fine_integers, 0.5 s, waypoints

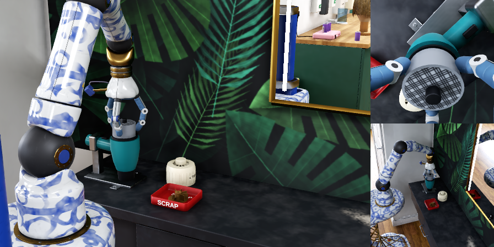R 496 71 1014, 1 0 -100, 98 18 1, 59, tips 0 -36 146, 33 19 145, -33 19 146. Base. Camera -781 -666 1481, 88 38 -30, 39 -92 0
49560,7075,101448,20124,24027,42,5929,0,-3647,14620,3307,1889,14535,-3329,1911,14628,0,0,0

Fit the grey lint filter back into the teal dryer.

49578,7046,100755,20105,23984,6,4423,0,-2612,14292,1953,1085,14190,-1893,1128,14195,3,-19,-7
